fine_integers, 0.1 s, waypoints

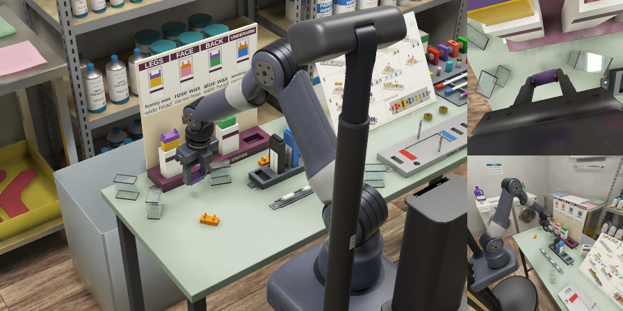R 558 109 69, 17 2 -98, 12 -99 0, 47. Base. Camera -764 875 1245, 67 -45 -59, -57 -82 -2
55822,10909,6867,-31144,-1814,-2725,4735,0,0,0

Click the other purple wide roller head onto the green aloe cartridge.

57553,5708,11609,-31127,-2075,-2673,3834,46,13,-1
